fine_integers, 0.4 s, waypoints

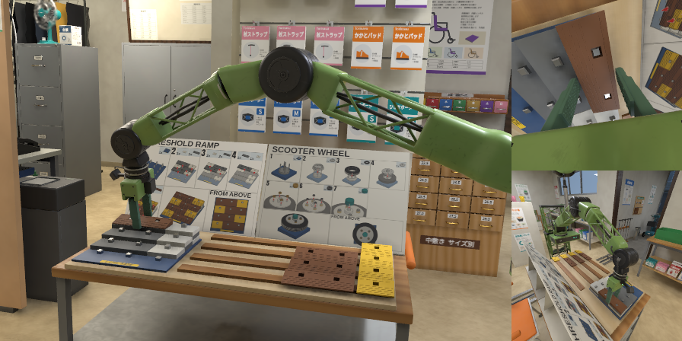R 1124 -171 63, 0 -21 -98, 1 -98 21, 62. Base. Camera 491 1097 478, 23 -95 -19, -97 -24 3
112374,-17094,6348,29308,140,-46,6161,0,0,0

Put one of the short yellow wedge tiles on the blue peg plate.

111629,-17175,11527,29269,369,72,6107,0,1,0
